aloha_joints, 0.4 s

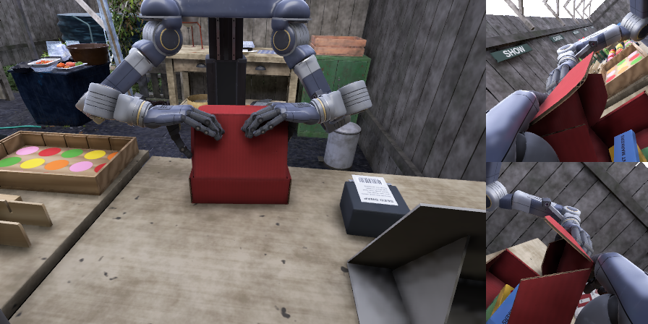R joints 57 53 -71 90 116 -68 -71, 468 -82 152, 12 58 -80, 2 81 59, 81, tips 14 3 125, 14 103 123, 3 94 126, -13 93 122, -28 95 107. L joints 45 42 -51 90 101 -80 -64, 471 68 156, 10 -58 -81, -4 81 -59, 84, tips 15 -1 125, 15 -106 121, 3 -94 125, -12 -94 121, -27 -92 108. Torso joints 509. Base. Camera 1084 -45 445, -87 9 -49, 9 100 2
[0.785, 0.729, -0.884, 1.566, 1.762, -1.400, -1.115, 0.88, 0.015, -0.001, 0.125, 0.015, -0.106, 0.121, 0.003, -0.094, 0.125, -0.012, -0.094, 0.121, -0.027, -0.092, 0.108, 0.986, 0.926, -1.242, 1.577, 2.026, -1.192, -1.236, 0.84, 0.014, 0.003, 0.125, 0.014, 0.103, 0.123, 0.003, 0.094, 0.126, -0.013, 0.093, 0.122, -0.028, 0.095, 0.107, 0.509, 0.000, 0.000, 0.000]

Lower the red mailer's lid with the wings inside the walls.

[0.785, 0.733, -0.887, 1.584, 1.743, -1.421, -1.095, 0.70, 0.013, -0.002, 0.125, 0.023, -0.079, 0.127, 0.004, -0.093, 0.125, -0.012, -0.094, 0.121, -0.028, -0.094, 0.107, 0.983, 0.935, -1.263, 1.594, 1.992, -1.193, -1.229, 0.75, 0.015, 0.001, 0.125, 0.023, 0.082, 0.126, 0.004, 0.094, 0.126, -0.013, 0.094, 0.122, -0.028, 0.095, 0.107, 0.507, 0.000, 0.000, 0.000]
